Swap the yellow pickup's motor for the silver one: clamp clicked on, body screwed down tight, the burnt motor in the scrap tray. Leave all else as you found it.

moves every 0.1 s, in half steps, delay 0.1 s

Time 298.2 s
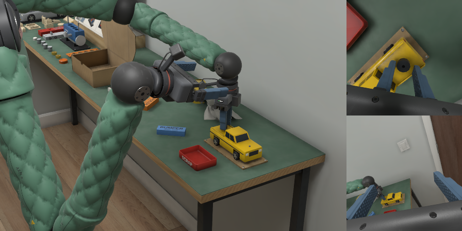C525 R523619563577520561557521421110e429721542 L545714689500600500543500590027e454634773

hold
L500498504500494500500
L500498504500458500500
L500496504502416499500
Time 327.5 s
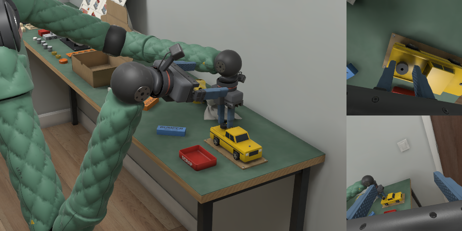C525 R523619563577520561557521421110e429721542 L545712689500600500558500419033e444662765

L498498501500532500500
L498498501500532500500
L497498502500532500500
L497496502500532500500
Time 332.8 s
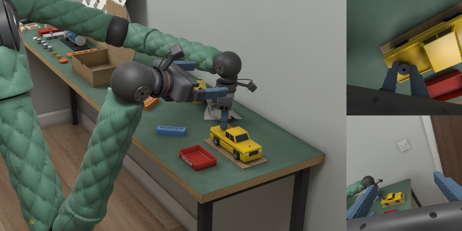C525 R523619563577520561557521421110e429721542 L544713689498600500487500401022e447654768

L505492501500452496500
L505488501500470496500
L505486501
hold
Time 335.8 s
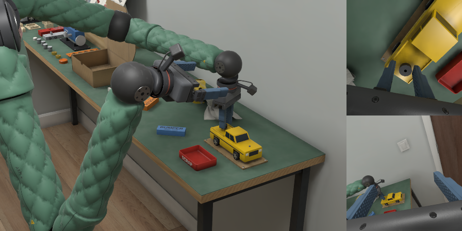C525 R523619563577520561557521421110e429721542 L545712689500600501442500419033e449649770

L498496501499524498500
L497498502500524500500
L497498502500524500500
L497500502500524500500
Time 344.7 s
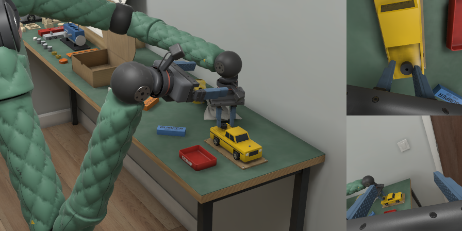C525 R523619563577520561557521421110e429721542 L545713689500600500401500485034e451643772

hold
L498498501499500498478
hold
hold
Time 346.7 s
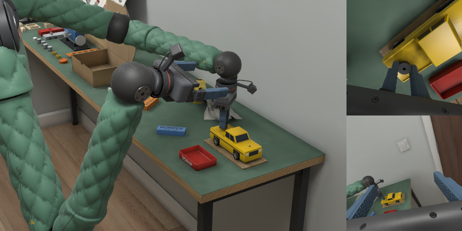C525 R523619563577520561557521421110e429721542 L544713689498600500469499405022e448651770

L510492501501448495500e496522486
L508492502501452495500
L508488502500470496500
L508486502
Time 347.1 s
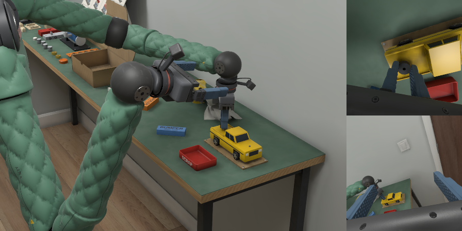C525 R523619563577520561557521421110e429721542 L544713689498600500503500400022e447655768

hold
hold
L497496502500500500500
hold
hold
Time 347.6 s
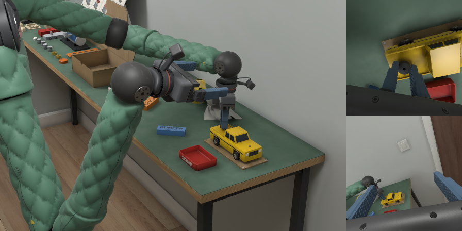C525 R523619563577520561557521421110e429721542 L544713689498600500505500400022e446656768

hold
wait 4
L497496502500500500511
L503490501501504497500
L508486502500508496500
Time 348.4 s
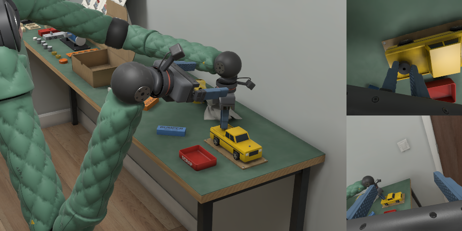C525 R523619563577520561557521421110e429721542 L544713689498600500504500400024e446656768

L505490501500514496500
L498498501499520498500
L497498499500524500500
L498498501500524500500
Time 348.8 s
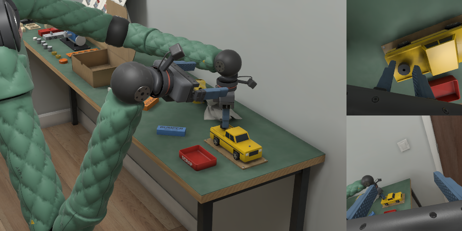C525 R523619563577520561557521421110e429721542 L545712689500600500492500400033e447654769

L498498501500524500500
L497496502500524500500
L498496501500524500500
L498498501500524500500
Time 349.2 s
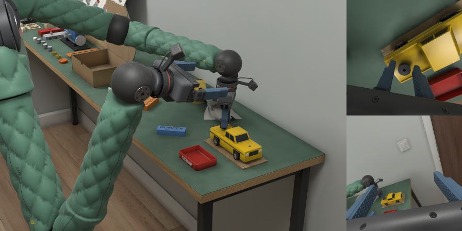C525 R523619563577520561557521421110e429721542 L545712689500600500474500403033e447652769

L497498502500524500500
L497498502500524500500
L498498501500524500500
L497498499500524500500
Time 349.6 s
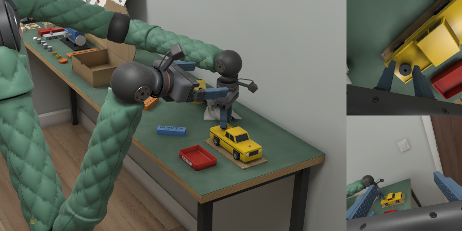C525 R523619563577520561557521421110e429721542 L545712689500600500457500410033e448651770

L497496499500524500500
L497496502499524498500
L497498502499524498500
L498498501500524500500
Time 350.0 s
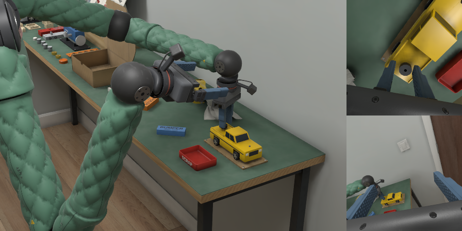C525 R523619563577520561557521421110e429721542 L545712689500600500442500419033e448649770

L498496501500524500500
L498496501500524500500
L496498500500524500500
L496498500500524500500
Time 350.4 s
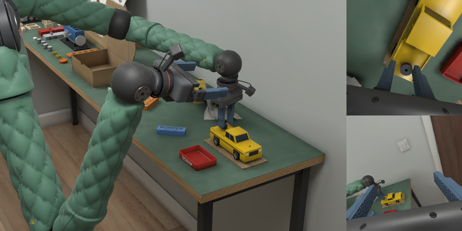C525 R523619563577520561557521421110e429721542 L546712689500600500428500431033e449648771

L497498502500522500500
L498498501500524500500
L498498501500524500500
L498498501500524500500
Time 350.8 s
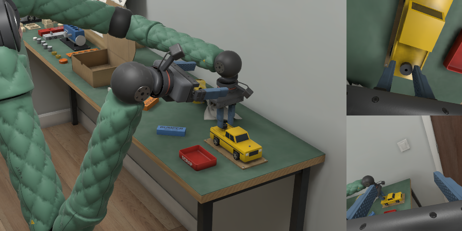C525 R523619563577520561557521421110e429721542 L545712689500600500417500445033e449646771

L499498503500524500500
L499498503500524500500
L498498504500522500500
L498498504500524500500
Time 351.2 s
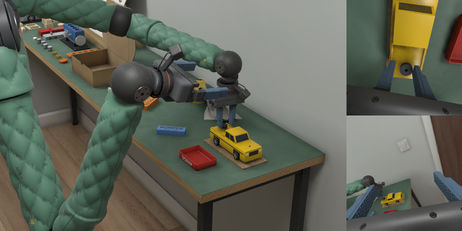C525 R523619563577520561557521421110e429721542 L545712689500600500408500461034e450645771

L499498503499524498500
L499498503501524497500
L499498503502524499500
L499500503500524500500
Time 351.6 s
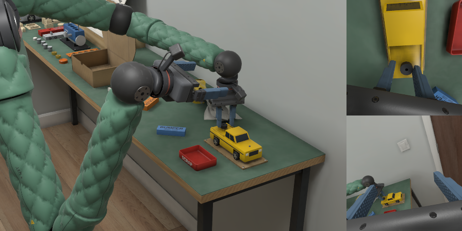C525 R523619563577520561557521421110e429721542 L545712689500600500403500477034e450643772

L499500503500524500500
L499500503502522499500
L499498503501514497500
hold
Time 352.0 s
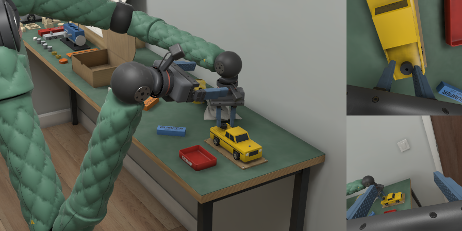C525 R523619563577520561557521421110e429721542 L545713689500600501400500494034e451642772

hold
L498498501500500500478
hold
hold
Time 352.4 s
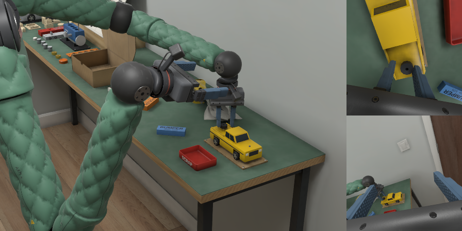C525 R523619563577520561557521421110e429721542 L545713689500600500400500495033e451642772

hold
hold
hold
L509496499500496496500
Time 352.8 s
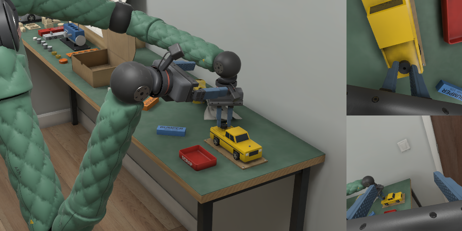C525 R523619563577520561557521421110e429721542 L544713689499600500400499495022e451642772

L509496499500478496500
L509496499500460496500
L509496499500450496500
L509496499500448496500
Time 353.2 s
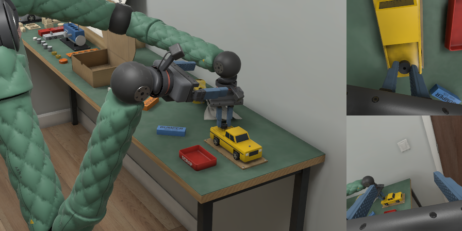C525 R523619563577520561557521421110e429721542 L544713689499600500403499476022e450643772

L509496499500448496500
L509496499500448496500
L510494501500446496500
L510494501500446496500
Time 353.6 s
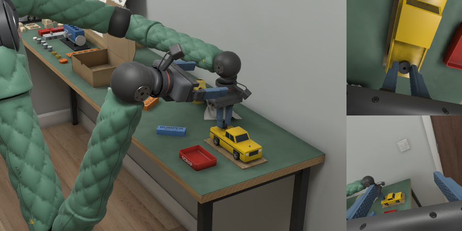C525 R523619563577520561557521421110e429721542 L544713689498600500418499442022e450646771

L510494501500448496500
L510494501500448496500
L510494501501448495500
L510494501501446495500
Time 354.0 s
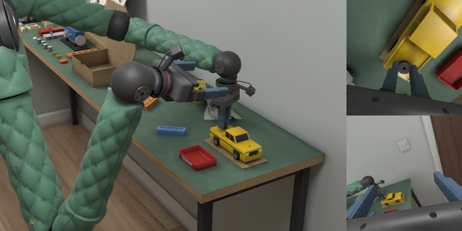C525 R523619563577520561557521421110e429721542 L544713689498600500445499416022e449649770

L512494500500448496500
L510492501500448496500
L510492501500448493500
L510492501500450493500
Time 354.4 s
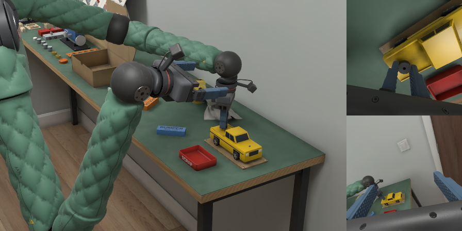C525 R523619563577520561557521421110e429721542 L544713689497600500480500402022e448652769

L510490501501468495500
L510486501
hold
L510486501499498494500
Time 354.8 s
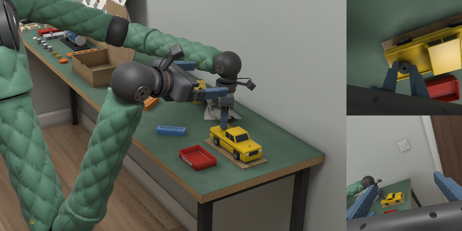C525 R523619563577520561557521421110e429721542 L544713689498600500497500400022e447654768

hold
hold
L498496501500500500500
hold
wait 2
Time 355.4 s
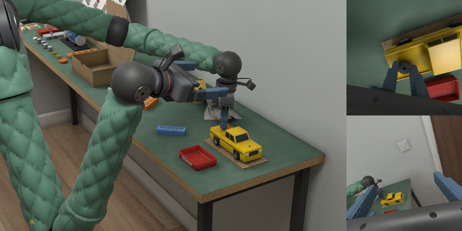C525 R523619563577520561557521421110e429721542 L544713689497600500498500400022e447654769

L497496502
hold
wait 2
L503492501501504497511
L510486501500508496500
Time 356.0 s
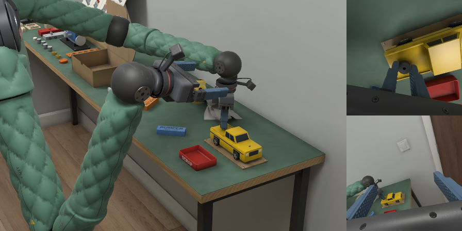C525 R523619563577520561557521421110e429721542 L544713689497600500497500400022e447654769

L510486501499516494500
L505490501500520496500
L498498501501524497500
L498498501500524500500
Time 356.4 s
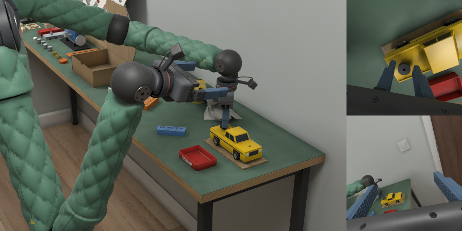C525 R523619563577520561557521421110e429721542 L545711689500600500485500401033e447652769

L498498501500524500500
L497498502500524500500
L497498502500524500500
L496498500500524500500
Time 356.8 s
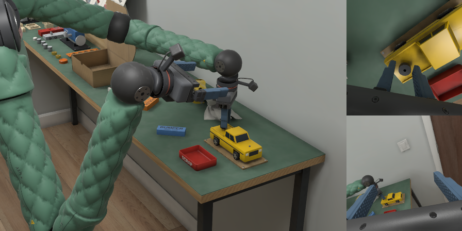C525 R523619563577520561557521421110e429721542 L545712689500600500467500406033e448651770

L497498499500524500500
L498498501500524500500
L498496501500522500500
L498496501499524498500
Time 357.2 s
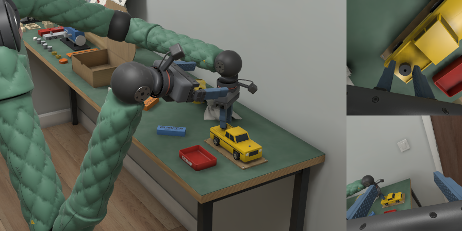C525 R523619563577520561557521421110e429721542 L545712689500600501451500413033e449649770

L498496501499524498500
L497498502500524500500
L496498500500524500500
L496498500500524500500
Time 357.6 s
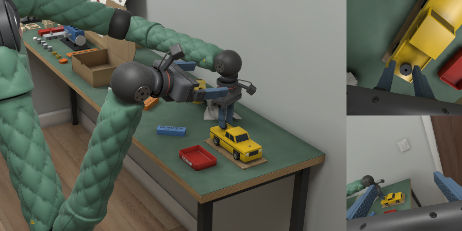C525 R523619563577520561557521421110e429721542 L546712689500600500436500423033e449648771

L498498501500524500500
L498498501500522500500
L498498501500524500500
L498496501500524500500
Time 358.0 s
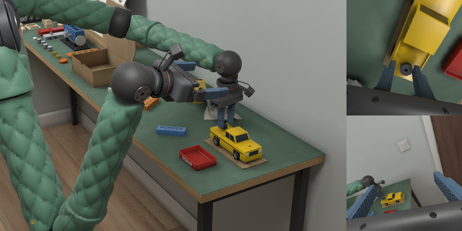C525 R523619563577520561557521421110e429721542 L545712689500600500423500436033e449646771

L498496501500524500500
L497498502500524500500
L497498502500524500500
L498498504500524500500
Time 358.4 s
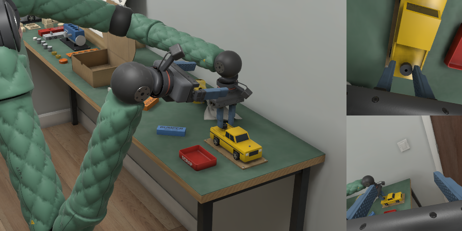C525 R523619563577520561557521421110e429721542 L545712689500600500413500451033e450645771

L499498503500524500500
L499498503500522500500
L498498501500524500500
L499498503500524500500
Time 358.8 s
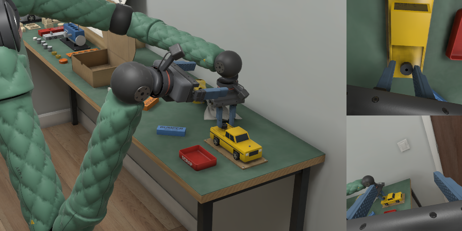C525 R523619563577520561557521421110e429721542 L545712689500600500406500467034e450643772

L499498503501524497500
L499498503501524497500
L499500503500524500500
L499500503500524500500
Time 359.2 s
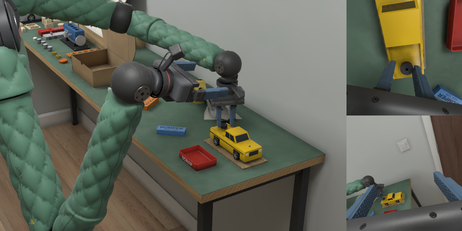C525 R523619563577520561557521421110e429721542 L545712689500600500401500485034e451642772

L498498501500524500500
L498498501500522500500
hold
L499498503501504497500
